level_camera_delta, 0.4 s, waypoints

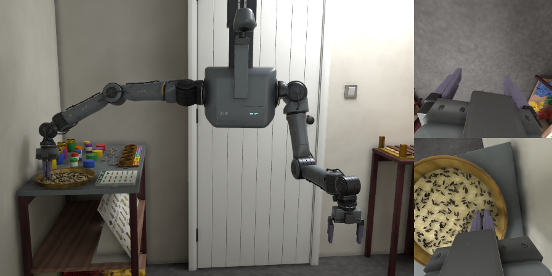R -743 561 1959, 3 94 -34, -100 0 -9, 7. L 514 677 1516, 0 100 0, -100 0 4, 94. Base. Camera 1439, 0 19 98, 100 -1 0

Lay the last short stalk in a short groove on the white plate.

R501504498500496500501 L500500500 B500500500
